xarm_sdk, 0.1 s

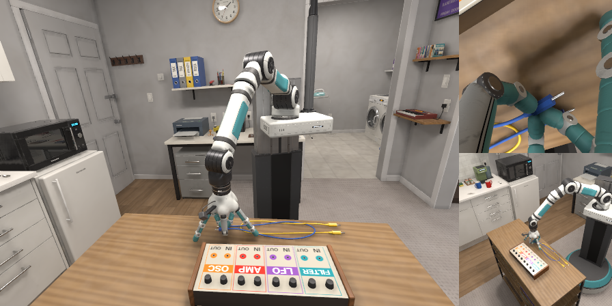R 563 -382 20, 0 0 -100, -100 6 0, 7, tips 0 -11 132, 97 -31 142, 7 10 133, -6 10 132, -99 -32 140. Base. Camera 1172 -397 505, -94 7 -33, 10 99 -7
arm.set_servo_cartesian([563.1, -382.2, 19.7, -179.9, -0.2, -93.3])
arm.set_gripper_position(37)
arm.move_thumb(0.0, -10.6, 132.0)
arm.move_index(96.8, -31.3, 141.9)
arm.move_middle(6.6, 10.4, 132.7)
arm.move_ring(-6.0, 9.7, 132.1)
arm.move_little(-99.3, -32.2, 140.4)
base.move(0.0, 0.0, 0.0)

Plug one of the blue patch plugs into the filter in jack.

arm.set_servo_cartesian([563.0, -382.6, 41.6, -180.0, -0.1, -93.3])
arm.set_gripper_position(0)
arm.move_thumb(0.0, 0.1, 124.1)
arm.move_index(94.8, -31.3, 142.9)
arm.move_middle(0.9, 0.3, 124.7)
arm.move_ring(-1.0, 0.8, 124.2)
arm.move_little(-99.7, -32.2, 140.5)
